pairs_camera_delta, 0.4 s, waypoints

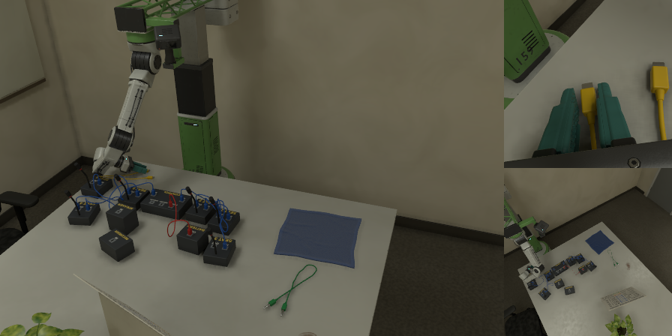R -564 8 2541, 82 30 48, 30 48 -82, 22. Base. Camera 1314, -3 -86 -51

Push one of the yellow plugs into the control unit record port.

position x=+0 y=+0 z=+0 rotation rx=-0.1 ry=-0.1 rz=+0.1 grip=-22 | base forward=+0 left=+0 turn_left=+0.0
